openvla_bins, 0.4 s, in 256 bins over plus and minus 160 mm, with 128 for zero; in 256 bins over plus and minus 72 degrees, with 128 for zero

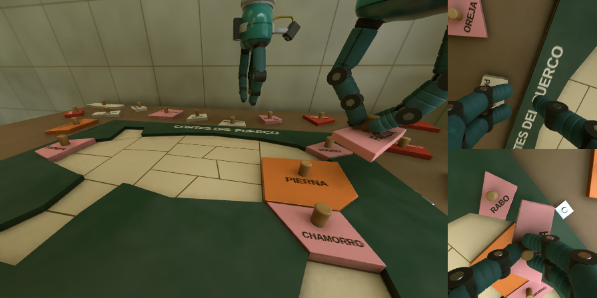R 166 -39 170, 1 89 47, 66 34 -66, 2, tips 0 -9 145, 12 8 147, -12 11 147. L 60 -118 331, 0 89 46, 9 46 -88, 20, tips 0 19 145, 12 -18 146, -12 -18 146. Base. Head 0 28. Camera 134, 0 -88 -47

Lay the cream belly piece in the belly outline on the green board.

42 137 121 128 164 147 0 128 128 128 128 128 128 128 128 128 103 135 160 127 123 125 42 128 128 128 128 128 128 128 128 128 128 128 128 128 128
